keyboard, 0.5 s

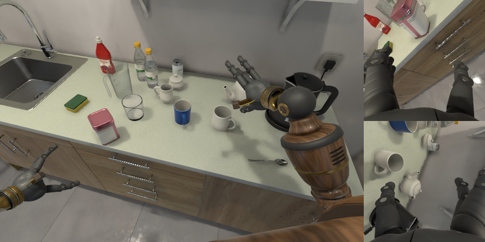R 197 414 510, -28 50 82, -33 -85 41, 126, tips 0 -76 145, 23 103 129, 0 74 147, -23 103 129. L -423 609 324, 32 47 82, 55 61 -57, 126, tips 0 76 145, 23 -74 147, 0 -74 147, -23 -74 147. Camera 679, 0 75 67, 100 0 0

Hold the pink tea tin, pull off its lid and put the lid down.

L> d4 r1 k1 l1
